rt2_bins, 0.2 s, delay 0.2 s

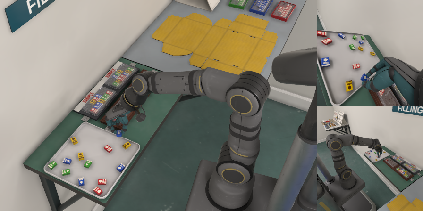R 440 -31 853, -11 4 -99, 98 20 -10, 5, tips 13 25 104, 14 50 106, 5 37 57. Base. Camera 72 717 1829, 21 -66 -72, -95 -31 1

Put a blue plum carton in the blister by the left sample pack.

0 132 118 128 131 132 73 255 128 128 128 128 128 128 128 128 128 128 128 128
